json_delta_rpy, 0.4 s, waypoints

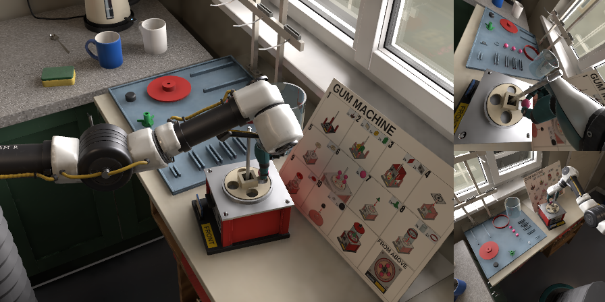R 607 -465 155, 0 1 -100, 70 72 0, 9, tips 15 30 124, 16 63 125, 7 45 63, -10 43 56, -22 42 51. Base. Camera -37 -1048 969, 51 55 -66, 74 -68 0

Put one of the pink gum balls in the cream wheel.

{"arm": {"position": {"x": -1.5, "y": 1.4, "z": -14.0}, "grip": 0.00, "thumb": {"thumb_x": 0.3, "thumb_y": 10.2, "thumb_z": -3.0}, "index": {"index_x": 1.8, "index_y": -9.8, "index_z": -3.3}, "middle": {"middle_x": -0.1, "middle_y": -1.2, "middle_z": 0.2}, "ring": {"ring_x": -0.3, "ring_y": -0.5, "ring_z": 0.1}, "little": {"little_x": 0.4, "little_y": 0.0, "little_z": 0.0}}, "base": {"forward": 0.0, "left": 0.2, "turn_left": 0.0}}
